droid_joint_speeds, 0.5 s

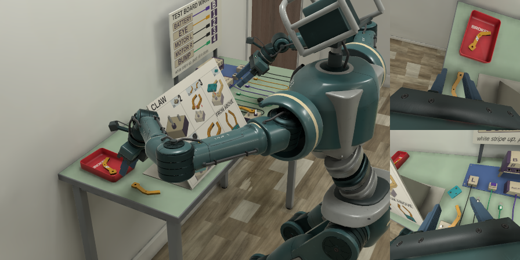R joints 97 74 -102 113 -92 39 3, 517 -259 143, 56 43 -70, 61 -80 -1, 69. L joints 100 72 -108 109 71 -64 -129, 500 370 89, 42 6 -91, 15 -99 0, 38. Torso joints 298. Base. Camera -522 1264 999, 55 -66 -50, -78 -63 -3

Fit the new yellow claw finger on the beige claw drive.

[0.00, 0.00, 0.00, 0.00, 0.00, 0.00, 0.00, 0.38, -0.06, -0.01, -0.02, -0.01, -0.04, 0.04, 0.05, 0.66, 0.000, 0.000, 0.000, 0.000]
